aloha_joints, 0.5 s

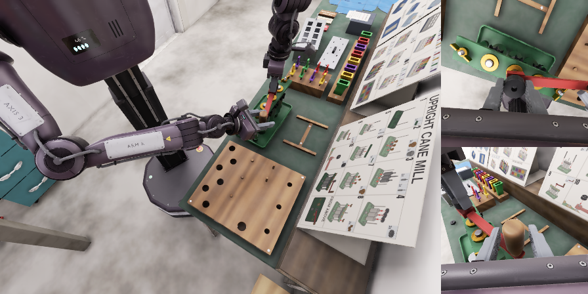R joints 45 -2 -93 74 -9 -7 50, 360 339 192, 10 91 -40, 99 -13 -5, 44. L joints 78 107 -101 123 -69 -9 145, 264 448 209, 1 0 -100, 65 -76 0, 32. Torso joints 832. Base. Camera 680 18 766, -47 20 -86, 53 84 -9
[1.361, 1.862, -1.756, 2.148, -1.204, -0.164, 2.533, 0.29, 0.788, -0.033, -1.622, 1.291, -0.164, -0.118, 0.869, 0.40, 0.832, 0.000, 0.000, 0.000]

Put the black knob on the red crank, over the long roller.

[1.360, 1.867, -1.756, 2.150, -1.201, -0.167, 2.530, 0.20, 0.788, -0.035, -1.621, 1.291, -0.167, -0.121, 0.870, 0.00, 0.832, 0.000, 0.000, 0.000]
